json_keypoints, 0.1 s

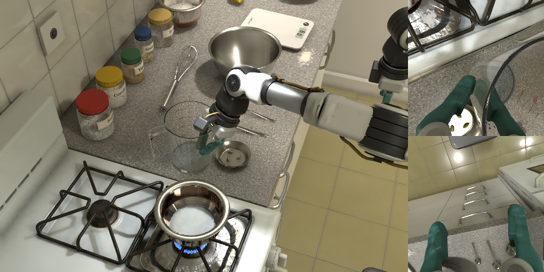R 339 -34 206, 0 0 -100, 0 100 0, 72. L 698 129 98, 38 28 -88, 78 -61 14, 2. Camera 405 854 939, 26 -65 -72, -93 -36 -1
{"right": {"points": [339.3, -33.7, 326.2, 339.1, -80.0, 206.3, 339.3, 12.0, 206.1]}, "left": {"points": [652.4, 94.9, 203.1, 706.6, 122.2, 99.1, 689.5, 135.7, 96.0]}}

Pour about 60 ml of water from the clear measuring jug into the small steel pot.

{"right": {"points": [339.0, -33.9, 326.2, 339.0, -80.2, 206.3, 339.1, 11.8, 206.1]}, "left": {"points": [651.6, 94.1, 196.9, 705.5, 121.8, 92.8, 690.0, 134.1, 90.0]}}
